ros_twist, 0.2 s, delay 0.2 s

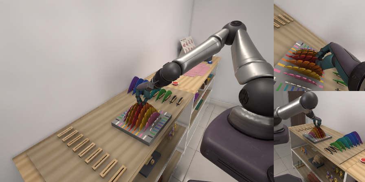R 476 136 138, 13 5 -99, 96 23 14, 2, tips 15 37 124, 24 54 126, 6 55 125, -10 43 56, -22 42 51. Base. Camera 14 503 524, 71 -52 -48, -61 -79 -5

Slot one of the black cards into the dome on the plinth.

twist: {linear: {x: -0.009, y: -0.176, z: 0.033}, angular: {x: 0.00, y: 0.00, z: 0.00}}
gripper: {position: 0.013}
thumb: {thumb_x: 0.000, thumb_y: 0.007, thumb_z: 0.000}
index: {index_x: 0.000, index_y: 0.000, index_z: 0.000}
middle: {middle_x: 0.000, middle_y: 0.000, middle_z: 0.000}
ring: {ring_x: 0.000, ring_y: 0.000, ring_z: 0.008}
little: {little_x: 0.000, little_y: 0.000, little_z: 0.008}
cmd_vel: {linear: {x: 0.000, y: 0.000}, angular: {z: 0.00}}
